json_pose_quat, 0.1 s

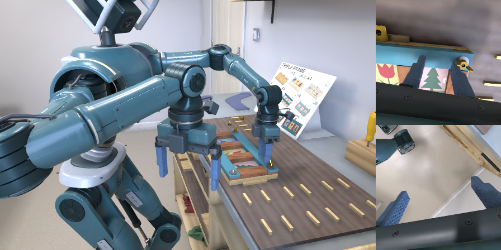R 299 -331 194, 0 0 -100, 94 -34 0, 110. L 511 25 67, -1 -1 -100, 21 -98 0, 44. Base. Camera 368 -844 515, -12 92 -36, 99 12 -2
{"right": {"position": [0.299, -0.331, 0.194], "rotation": [0.002, -0.820, -0.573, -0.001], "gripper": 0.110}, "left": {"position": [0.511, 0.025, 0.067], "rotation": [0.002, 0.994, 0.105, -0.003], "gripper": 0.044}, "base": [0.000, 0.000, 0.000]}

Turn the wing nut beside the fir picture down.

{"right": {"position": [0.300, -0.331, 0.194]}, "left": {"position": [0.533, 0.025, 0.067], "rotation": [0.002, 0.994, 0.106, -0.002]}}
